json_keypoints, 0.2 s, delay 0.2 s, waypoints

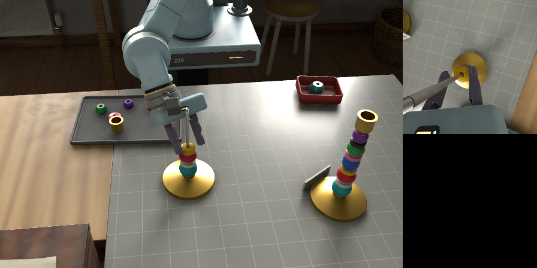R 720 -73 103, 55 28 -79, 45 -89 0, 39. Camera 1293 -91 656, -74 8 -67, 10 100 0
{"arm": {"points": [653.5, -106.2, 197.4, 706.5, -46.4, 103.1, 733.1, -98.9, 103.1]}}

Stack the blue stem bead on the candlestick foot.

{"arm": {"points": [642.8, -115.5, 214.1, 694.2, -55.2, 119.3, 721.4, -107.3, 119.2]}}
